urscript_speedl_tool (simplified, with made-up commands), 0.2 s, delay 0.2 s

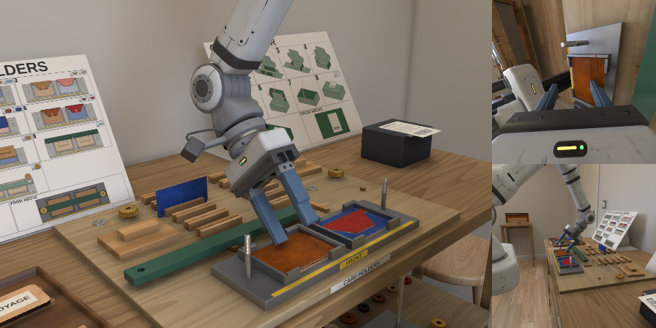R 56 296 596, 43 74 -52, -48 67 57, 63. Base. Camera 1191, -1 33 94, 100 2 0

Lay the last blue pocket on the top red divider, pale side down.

speedl(in_tool([0.000, -0.012, -0.019, 0.00, 0.00, 0.00]), a=5)
rq_move(109)
set_base([0.000, 0.000, 0.00])
